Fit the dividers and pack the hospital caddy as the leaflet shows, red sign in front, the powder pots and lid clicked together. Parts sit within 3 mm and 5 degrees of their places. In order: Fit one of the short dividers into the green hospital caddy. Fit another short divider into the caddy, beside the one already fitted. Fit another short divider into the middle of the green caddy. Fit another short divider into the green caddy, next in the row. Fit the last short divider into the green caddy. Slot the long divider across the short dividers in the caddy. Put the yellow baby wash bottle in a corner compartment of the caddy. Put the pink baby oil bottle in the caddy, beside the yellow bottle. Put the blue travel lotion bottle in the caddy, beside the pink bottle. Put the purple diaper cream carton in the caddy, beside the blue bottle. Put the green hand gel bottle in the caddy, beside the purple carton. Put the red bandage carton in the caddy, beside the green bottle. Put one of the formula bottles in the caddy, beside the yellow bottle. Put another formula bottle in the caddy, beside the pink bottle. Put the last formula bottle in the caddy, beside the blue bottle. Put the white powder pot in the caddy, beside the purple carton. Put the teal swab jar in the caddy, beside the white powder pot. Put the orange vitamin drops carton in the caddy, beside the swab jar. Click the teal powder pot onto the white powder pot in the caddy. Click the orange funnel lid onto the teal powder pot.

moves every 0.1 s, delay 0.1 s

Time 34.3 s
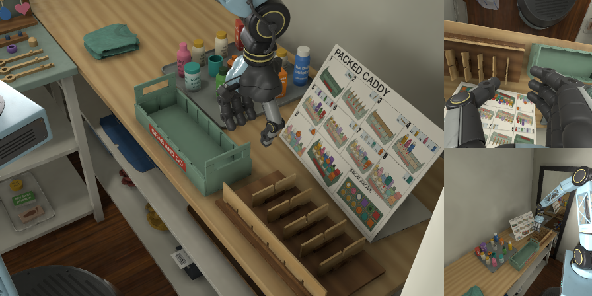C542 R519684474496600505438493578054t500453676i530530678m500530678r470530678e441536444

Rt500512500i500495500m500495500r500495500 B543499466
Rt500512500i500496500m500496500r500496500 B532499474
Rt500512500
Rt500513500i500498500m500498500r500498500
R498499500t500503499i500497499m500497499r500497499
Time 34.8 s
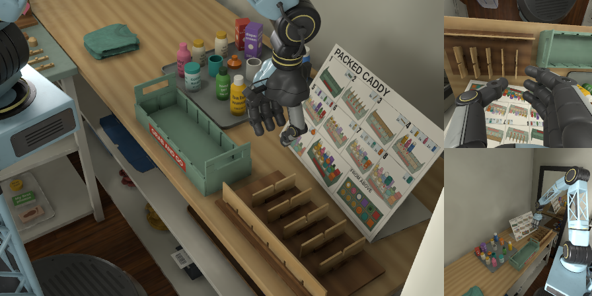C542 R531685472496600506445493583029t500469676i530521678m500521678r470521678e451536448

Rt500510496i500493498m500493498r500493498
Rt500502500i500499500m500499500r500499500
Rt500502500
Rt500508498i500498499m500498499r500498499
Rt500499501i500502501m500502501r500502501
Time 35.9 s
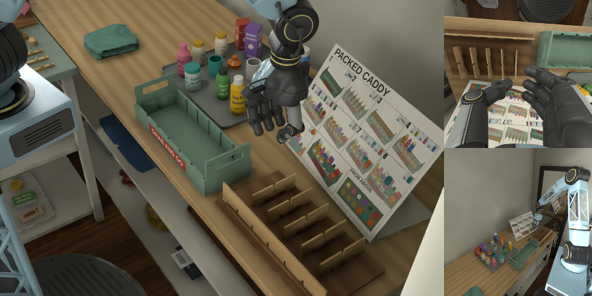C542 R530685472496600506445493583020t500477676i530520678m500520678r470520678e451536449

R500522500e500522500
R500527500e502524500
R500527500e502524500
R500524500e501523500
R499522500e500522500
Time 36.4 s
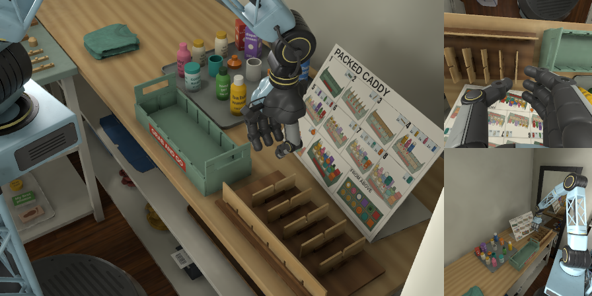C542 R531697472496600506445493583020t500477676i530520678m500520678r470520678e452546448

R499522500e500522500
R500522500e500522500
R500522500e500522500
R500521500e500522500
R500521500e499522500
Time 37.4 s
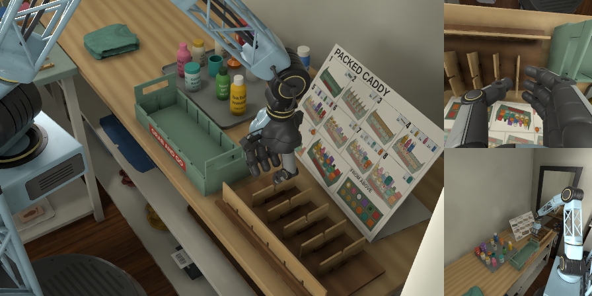C542 R530716472496600506445493583020t500477676i530520678m500520678r470520678e451567448

hold
hold
hold
R500504501
R501509503
R501517505
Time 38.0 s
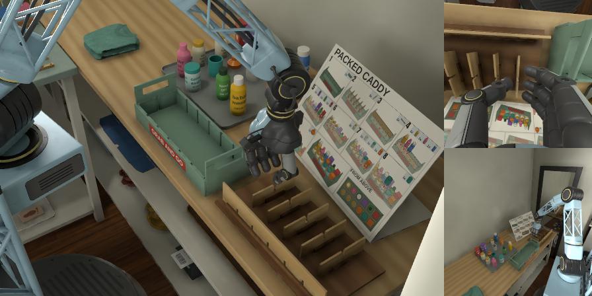C542 R530717472496600506445493583020t500477676i530520678m500520678r470520678e451568448

R502523505t500501500i500499500m500499500r500499500
R501524504500499500500t500505500i500495500m500495500r500495500
R501521502
R499517501t500505500i500495500m500495500r500495500
R499513500t500505500i500495500m500495500r500495500
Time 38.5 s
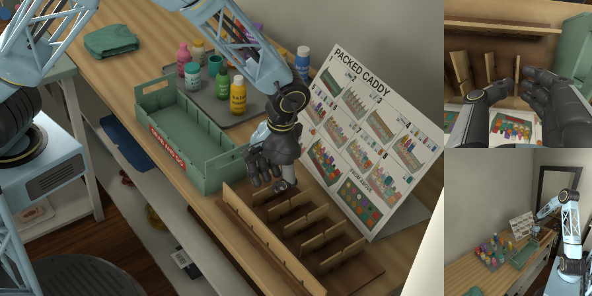C542 R531728474496600506444493583012t500481676i530516678m500516678r470516678e458572449

R500511500t500505500i500495500m500495500r500495500
R500508500t500505500i500495500m500495500r500495500
R500505500t500505500i500495500m500495500r500495500
Rt500499500i500498500m500495500r500495500
Rt500508496i500496498m500496498r500496498
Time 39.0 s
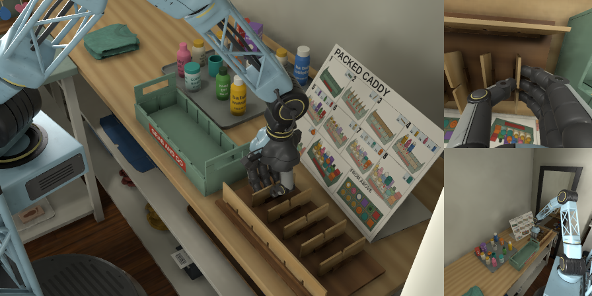C542 R531732474496600506444493583002t500485676i530511679m500511679r470510678e461575449

Rt500517492i500492496m500492496r500492496
Rt500525487i500489494m500490494r500490494
R500497500i500489495m500489495
R500492500i500488495r500489495
R498482502t500522489m500488495r500488495
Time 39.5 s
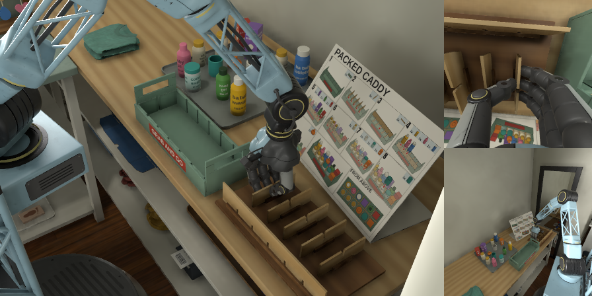C542 R531731474496600506444493583000t500487675i530510677m500510678r470510677e461575449

R495470505
R492457508
R489446512
R482444518500500501500
R474448527
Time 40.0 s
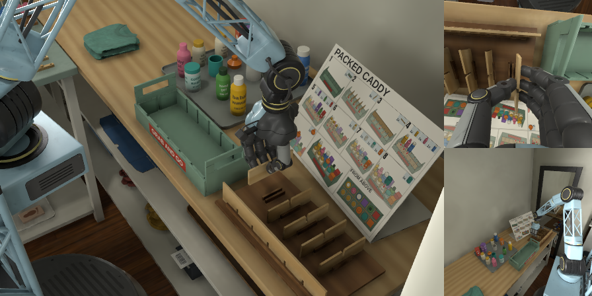C542 R528712478497600506444494583000t500487675i530510677m500510678r470509677e450566451

R466461536500501502500
R459477544
R455490547500500502500
R452497549
R453499549501500502500
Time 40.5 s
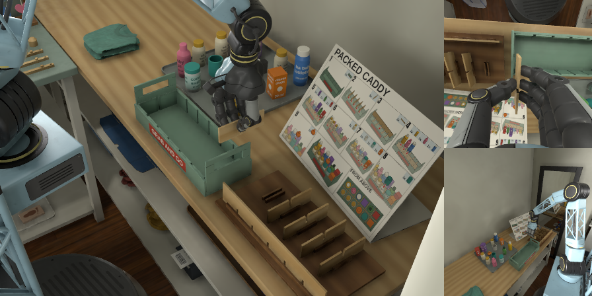C542 R509698498495600505445493583000t500487675i530510677m500510678r470509677e431554462

R453501549
R454501549501500502500
R453502549
R453505549500500502500
R454512547
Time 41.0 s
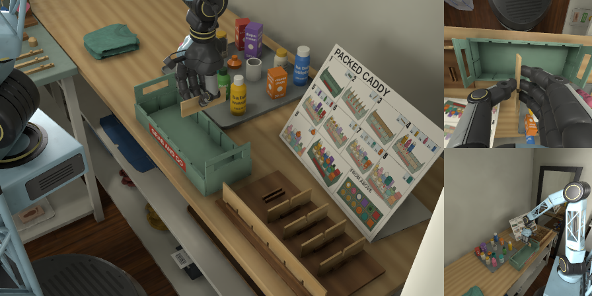C542 R485698523494600505445492583000t500487675i530510677m500510678r470509677e420550472

R456519546501500502500
R458526544
R463528539501500502500e524509515
R469526533
R478521523
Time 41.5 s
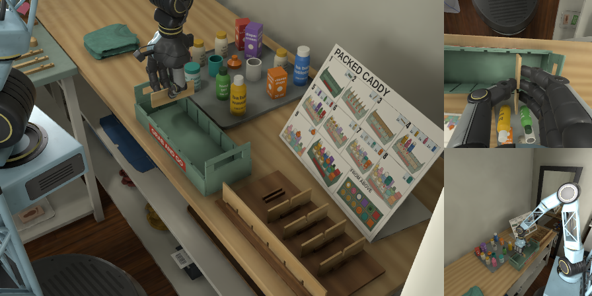C542 R465709545491600505445491583000t500487675i530510677m500510678r470510677e424552481

R487515513501500501500
R495510505
hold
R500502500
hold
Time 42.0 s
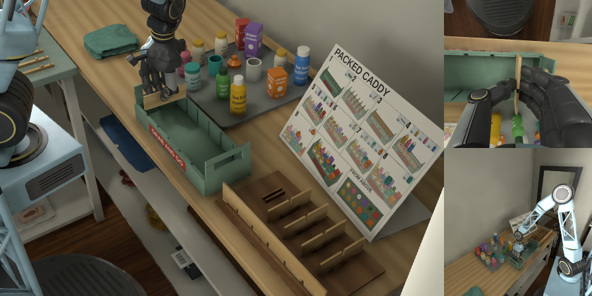C542 R460715550490599505445490583000t500487675i530510677m500510678r470510677e430555485

hold
hold
hold
R501502501501500500500
R502504501
R502506501501499501500
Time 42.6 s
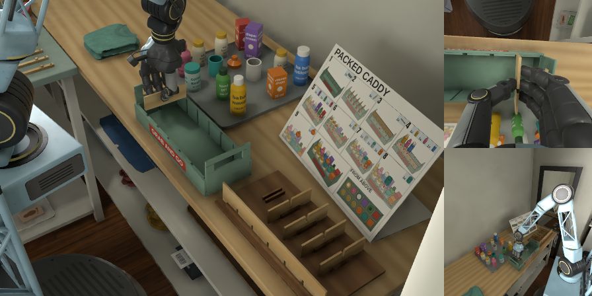C542 R460716550490599506445489583000t500487675i530510677m500510678r470510677e431555485

R502505502
R501503501
hold
hold
R500500500
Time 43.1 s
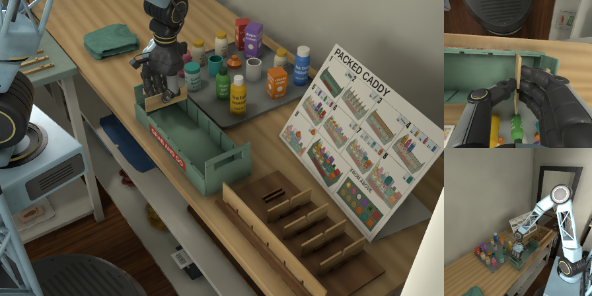C542 R460718550489599507445489582000t500487675i530510677m500510678r470510677e434556485

hold
R500501500500500501500
R500503500
R501505500
R500506500
R500505500
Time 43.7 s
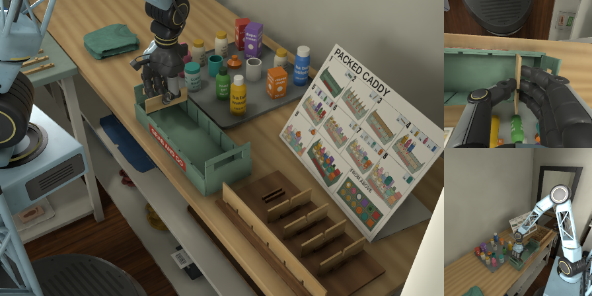C542 R461719550488599507445488583000t500487675i530510677m500510678r470510677e435557486

R501504501
R502503501501500499500
R500503501502500498500
R499503499502500498500
R498502499502500497500
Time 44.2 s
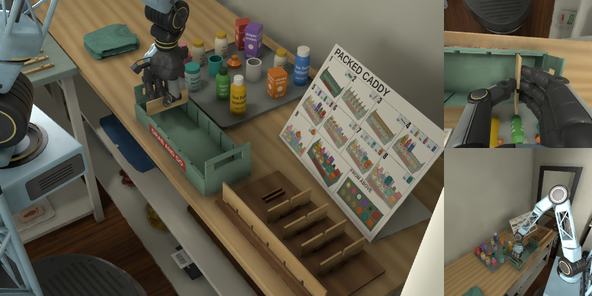C542 R461721551490599508445488582000t500487675i530510677m500510678r470510677e437558486

R499503499
R498504499
R500506500
R500506500
R500506500
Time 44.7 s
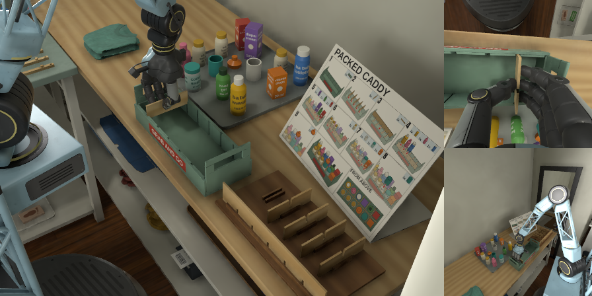C542 R461723550492599509444488582000t500487675i530510678m500510678r470510677e436557487

R500506500
R500506500
R500505500
R500505500
R500506499
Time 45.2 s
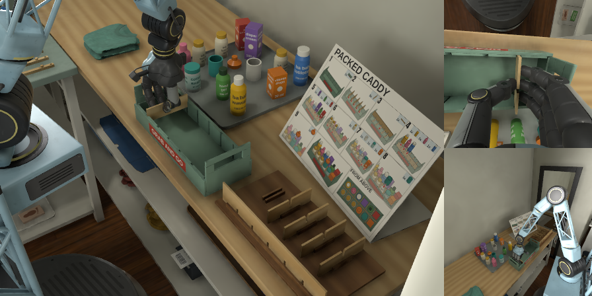C542 R461726551492599509444488582000t500487675i530510678m500510678r470510677e439559489

R500506499
R499505500
R499505500
R499506500
R500506500t500511496i500494498m500493498r500494498
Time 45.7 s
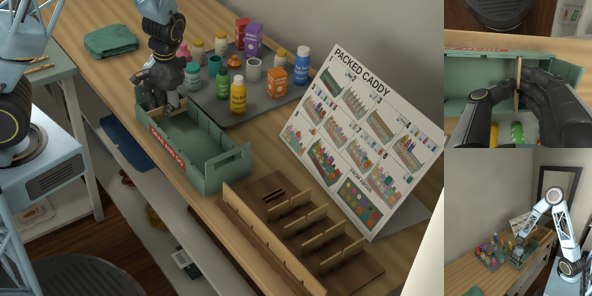C542 R461729550492599509444488582000t500487675i530510678m500510678r470509677e441560490

R500506500t500499500i500499500m500499500r500499500
R500506499i500501500m500501500r500501500
R500505499
R500504500t500500499i500501499m500501499r500501499
Rt500499499i500501499m500501499r500501499
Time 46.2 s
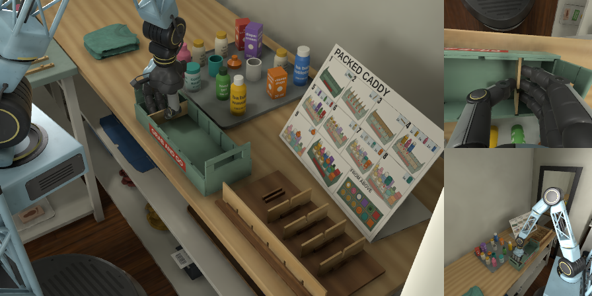C542 R461732550492599509444488582003t500485675i530512678m500511678r470511678e443562492

Rt500495500i500505500m500505500r500505500
Rt500494500i500506500m500506500r500507500
Rt500495501r500505501
R500499500t500498501
R500495500
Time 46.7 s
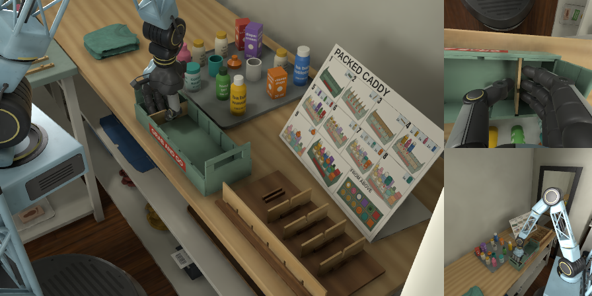C542 R461732550492599509444488582014t500480675i530517678m500517678r470517678e444562493

R501489499t500498500i500503500m500503500r500503500
R505480494
R511473487t500498500
R521469477e475484476
R530467468499500499500
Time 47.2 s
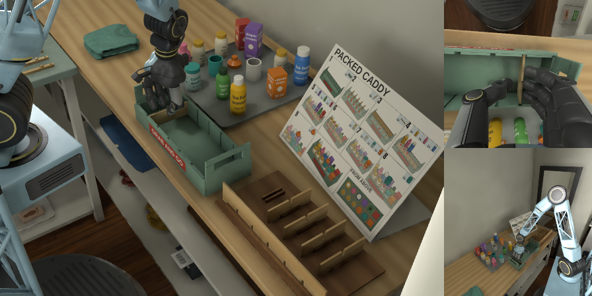C542 R463724547493599510444488582018t500478676i530520678m500520678r470520678e438558487

R535466463
R536465459
R537467458
R539469458499501500500
R540476456
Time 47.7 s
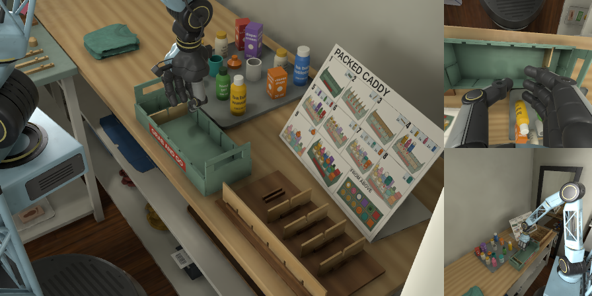C542 R481706528493599509444488582019t500478676i530520678m500520678r470520678e425552474

R542485454498500499500
R544493452
R545498452
R544500451
R544502452498500499500
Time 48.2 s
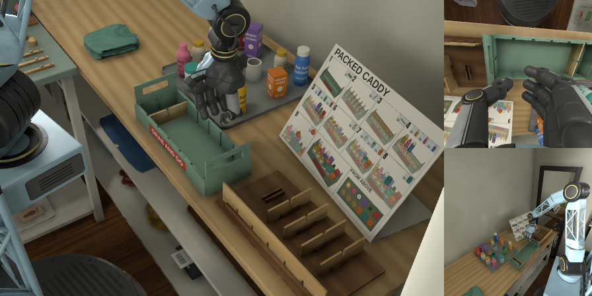C542 R502701504494599508444490582019t500478676i530520678m500520678r470520678e427552466

R543506452
R543512453
R541521455499500499500
R539528457
R537532460499500498500e536525477
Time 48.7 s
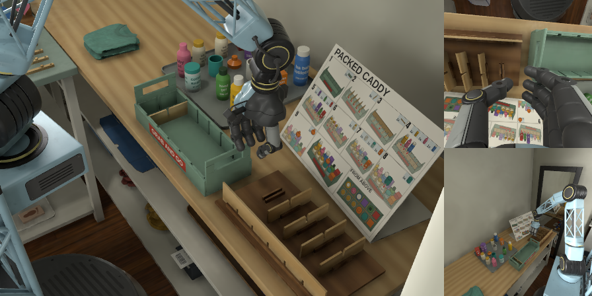C542 R523707480494600507444491582019t500478676i530520678m500520678r470520678e441560455

R536532461e534526477
R530528466e528524482
R524523474e522520487
R515517485e515513493
R507512493e509507497
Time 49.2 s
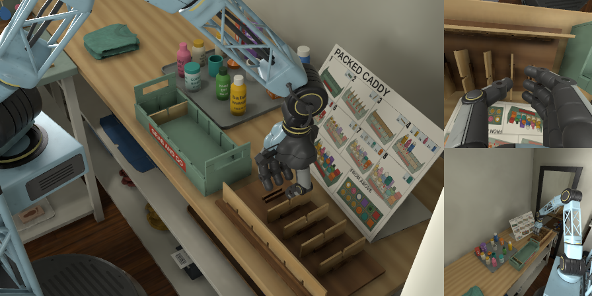C542 R538720463495600507444491582019t500478676i530520678m500520678r470520678e456572445

R502507499499500499500e504503500
R500503500e501501501
Re500500501
hold
hold
R500503500
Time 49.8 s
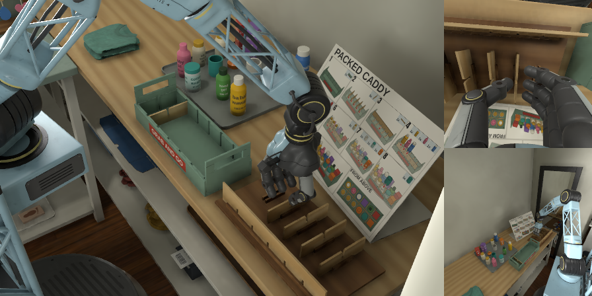C542 R539723462496600506444493583019t500478676i530520678m500520678r470520678e459574444

R500507500t500501500m500499500r500499500
R500512500t500505500i500496500m500496500r500495500
R500514500
R500514499t500505500m500496500r500495500
R500512499t500505500i500496500m500496500r500495500
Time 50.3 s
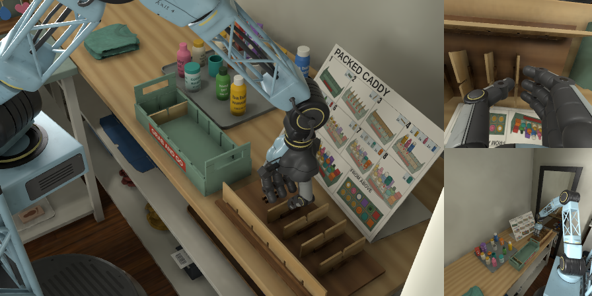C542 R539728462496600506444493583012t500482676i530517678m500517678r470516678e461576444

R500510500t500505500i500496500m500496500r500495500
R500508501t500505500m500496500r500495500
R500505500t500505500i500496500m500496500r500495500
Rt500499500i500496500m500496500r500495500
Rt500501499i500501500m500501500r500499499
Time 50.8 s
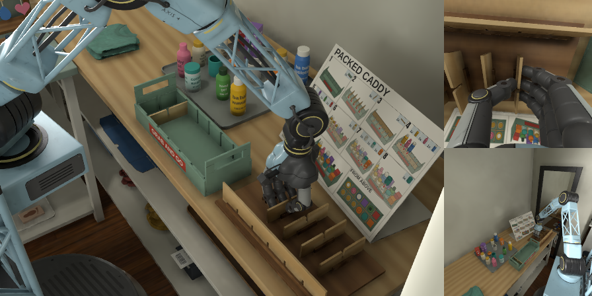C542 R540732462496600506444493583002t500487676i530513678m500512678r470511679e464579443

Rt500510496i500497499m500497499r500495498
Rt500520491i500493497m500493497r500492496
R500497501t500525487i500488495m500488495r500487494
R499492501t500523488
R495485505i500488495m500488495r500486494
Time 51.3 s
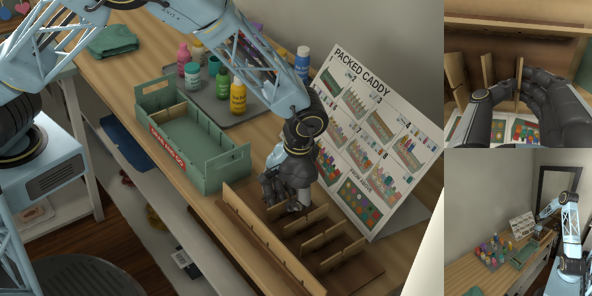C542 R540732462496600506444493583000t500489675i530512678m500511678r470510678e464579443

R488478512
R480470522
R473464529500501501500
R468461534
R466460536
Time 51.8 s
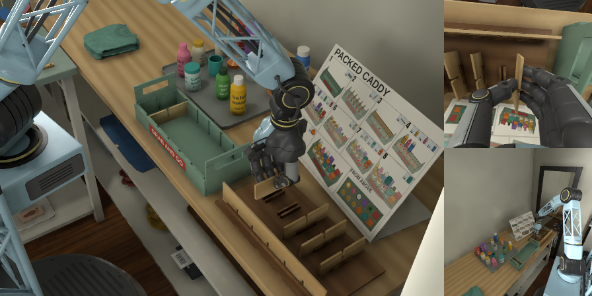C542 R531718471496600506445493583000t500489675i530512678m500511678r470510678e454569448

R465459537500500502500
R465458537
R464462539500500502500
R461469542500500502500
R459480545
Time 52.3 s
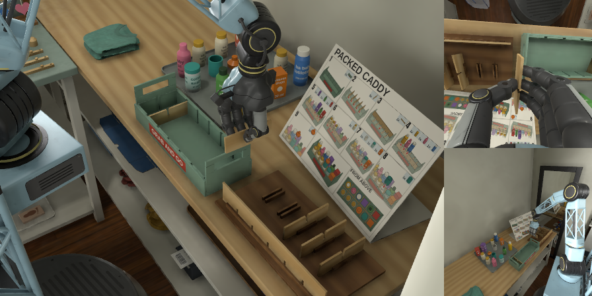C542 R513698490495600505445493583000t500489675i530512678m500511678r470510678e433556460

R457491546501500502500
R456501547501500503500
R456507547
R457516546
R459525544
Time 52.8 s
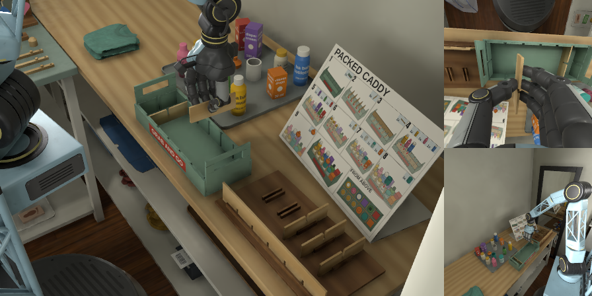C542 R492696514493600505445492583000t500489675i530512678m500511678r470510678e420550470

R461531541501500502500
R463533540e522508512
R466530536e522508513
R471525531501500501500
R480519522
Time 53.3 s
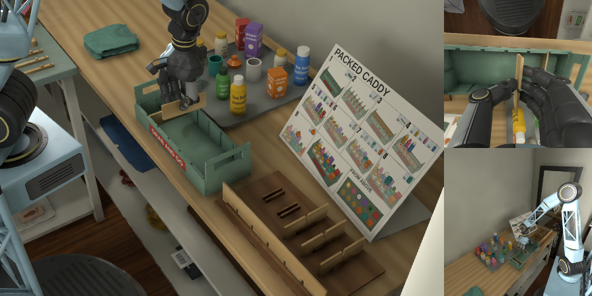C542 R473711534491599505445491583000t500489675i530512678m500511678r470510678e427553477

R489514511
R496509504
R499505501
hold
hold
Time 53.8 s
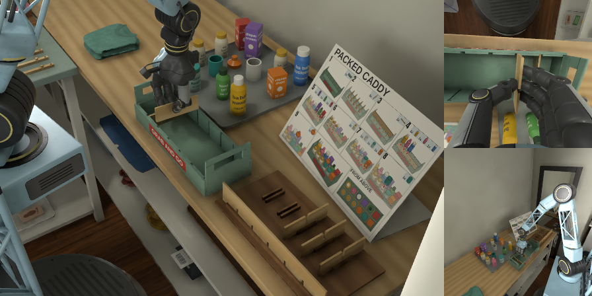C542 R469717538490599506445490583000t500489675i530512678m500511678r470510678e433555481

hold
hold
hold
R500501500501499501500
R501502499t500521489i500487494m500487494
R501503499502499502500
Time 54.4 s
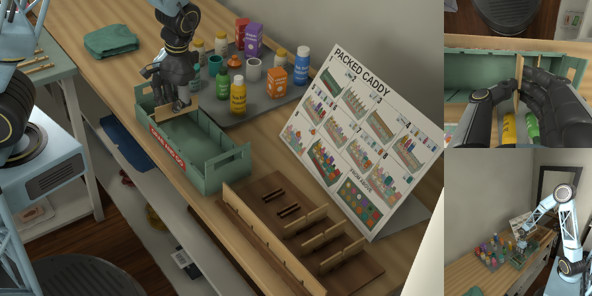C542 R469717538489599506445489583000t500489675i530512678m500511678r470510678e433555480

R501502499503499502500
R501503498503498502500
R501503498503498501500
R500504499502499501500
R500505500
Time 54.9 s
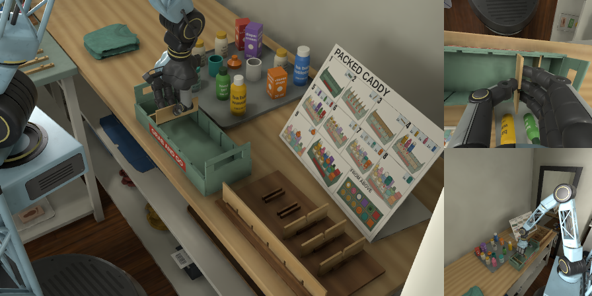C542 R469719538487599510443484581000t500489675i530512677m500511677r470510678e436556477

R501505500
R502504501
R501503501501500499500
R500503500502500498500
R499503499502500497500
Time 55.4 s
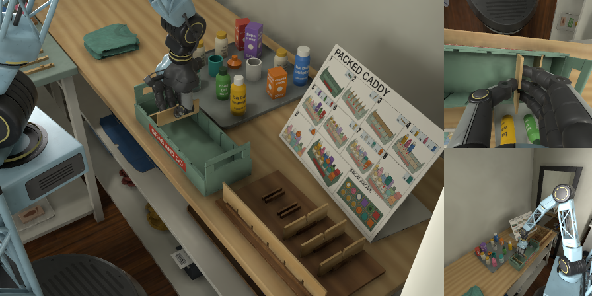C542 R470721538487598512443483580000t500489675i530512677m500511677r470510678e439558477

R498503499502500497500
R498504499
R499505499501500499500
R500506500
R500506500
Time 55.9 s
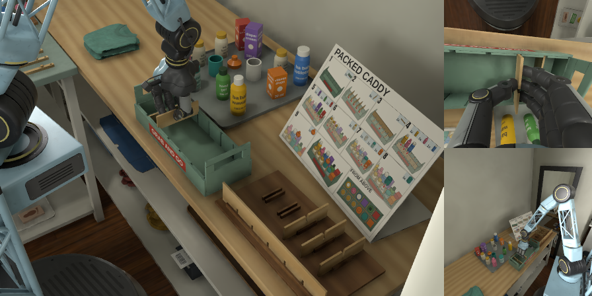C542 R469723537490599514443483580000t500489675i530512677m500511677r470510678e439557477

R500506500
R500505500
R500506500
R499506500
R499506500
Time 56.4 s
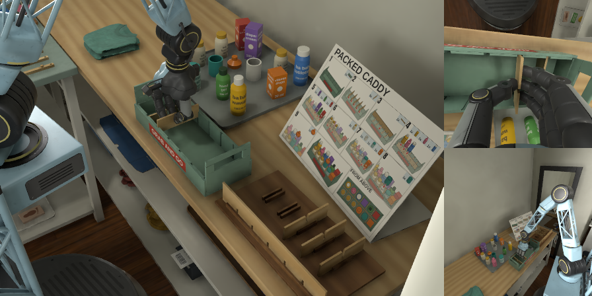C542 R469726538490599514443483580000t500489675i530512677m500511677r470510678e441559478

R500505500
R500505500
R500506500
R500506500
R500506500t500516493i500490496m500490496r500489496
